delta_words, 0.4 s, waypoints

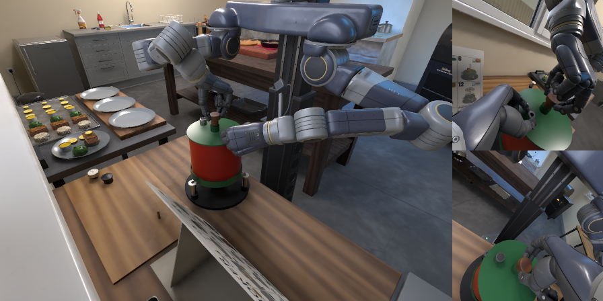R -35 297 629, 0 100 0, 76 0 66, 26, tips 15 26 124, 23 68 125, 6 67 125, -10 40 60, -21 39 54. L 4 339 583, -38 50 78, 90 0 45, 5, tips 16 -31 124, 16 -58 126, 7 -45 63, -10 -43 56, -22 -42 51. Base. Camera 582, 0 56 83, 100 0 0

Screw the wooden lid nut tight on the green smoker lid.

R left 2 cw 32 close 15t501514496i499495498m500492498r500501497l500500498 L down 2 tipaway 0 close 5t500485495i502515494m500501500r500500501l500500500 B499499500
